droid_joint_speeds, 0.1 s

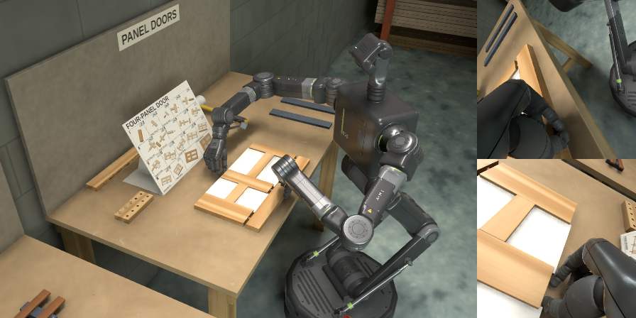R joints 80 51 -82 91 97 -51 -4, 530 -178 17, -14 17 -98, 74 67 1, 6, tips 16 31 125, 16 60 125, 6 43 75, -10 40 66, -21 39 60. L joints 59 30 -58 110 97 -86 -70, 344 27 17, 14 -16 -98, 74 67 0, 0, tips 17 -39 123, 16 -54 124, 6 -43 72, -10 -40 64, -21 -39 57. Torso joints 270. Base. Camera 967 1236 1100, -28 -78 -57, -94 33 1

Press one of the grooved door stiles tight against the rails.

[0.01, 0.03, 0.10, -0.11, 0.24, -0.16, -0.23, 0.92, 0.000, 0.000, 0.000, 0.000, 0.000, 0.000, 0.000, 0.000, 0.000, 0.000, 0.000, 0.000, 0.000, 0.000, 0.000, -0.04, 0.10, 0.09, 0.24, 0.00, 0.10, 0.10, 1.00, 0.000, 0.016, 0.007, 0.000, -0.019, 0.006, 0.000, 0.000, -0.010, 0.000, 0.000, -0.010, 0.000, 0.000, 0.000, 0.000, 0.000, 0.000, 0.00]
